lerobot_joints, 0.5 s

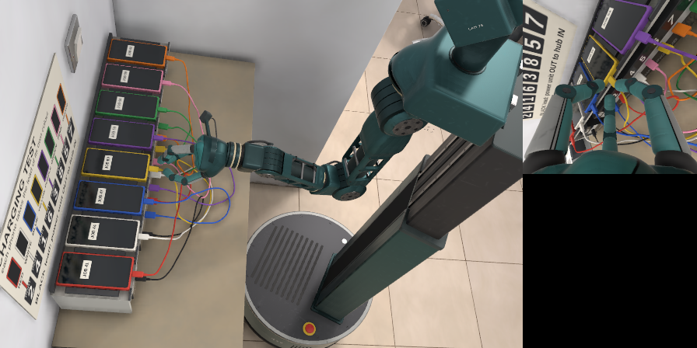R joints -32 -5 130 -20 -29 -164, 496 218 162, 78 33 -53, -49 -21 -84, 19, tips 0 -18 153, 15 9 152, -15 9 152. Torso joints 663. Base. Camera 205 733 1228, 7 -49 -87, -89 -41 17
{"j1.pos": -32.4, "j2.pos": -5.2, "j3.pos": 130.0, "j4.pos": -20.0, "j5.pos": -28.6, "j6.pos": -163.7, "grip.pos": 13, "thumb_x.pos": 0.0, "thumb_y.pos": -18.0, "thumb_z.pos": 152.6, "index_x.pos": 15.5, "index_y.pos": 8.9, "index_z.pos": 152.3, "middle_x.pos": -15.2, "middle_y.pos": 8.8, "middle_z.pos": 152.1, "t1.pos": 663.4, "forward.pos": 0.0, "left.pos": 0.0, "turn_left.pos": 0.0}

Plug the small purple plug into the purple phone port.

{"j1.pos": -29.9, "j2.pos": -7.1, "j3.pos": 133.8, "j4.pos": -20.3, "j5.pos": -28.2, "j6.pos": -162.7, "grip.pos": 13, "thumb_x.pos": 0.0, "thumb_y.pos": -18.0, "thumb_z.pos": 152.6, "index_x.pos": 15.6, "index_y.pos": 8.4, "index_z.pos": 152.3, "middle_x.pos": -14.8, "middle_y.pos": 9.1, "middle_z.pos": 152.1, "t1.pos": 663.3, "forward.pos": 0.3, "left.pos": 0.0, "turn_left.pos": 0.0}
